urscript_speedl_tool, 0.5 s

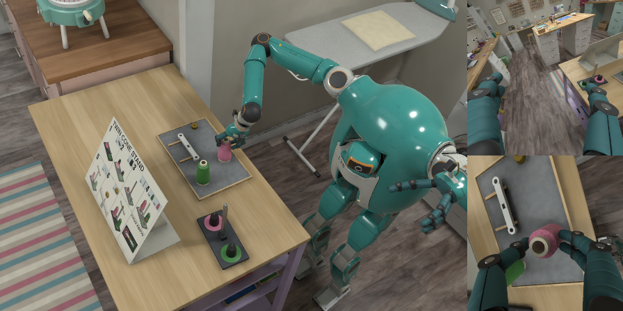R 67 1313 1212, -32 93 19, 92 27 28, 42, tips 0 -30 145, 12 28 146, -12 30 147. L 501 893 647, -87 38 -32, -23 28 93, 126, tips 0 75 145, 12 -74 147, -12 -74 147. Base. Camera 2207, 6 75 66, 100 -7 0

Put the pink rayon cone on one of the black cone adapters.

speedl(in_tool([0.000, 0.000, 0.000, 0.00, 0.00, 0.00]), a=5) # right
rq_move(208) # right
set_thumb([0.000, 0.024, -0.005]) # right
set_index([0.000, -0.021, -0.004]) # right
set_middle([0.000, -0.024, -0.005]) # right
speedl(in_tool([0.000, 0.000, 0.000, 0.00, 0.00, 0.00]), a=5) # left
rq_move(0) # left
set_thumb([0.000, 0.000, 0.000]) # left
set_index([0.000, 0.000, 0.000]) # left
set_middle([0.000, 0.000, 0.000]) # left
set_base([0.000, 0.000, 0.000])
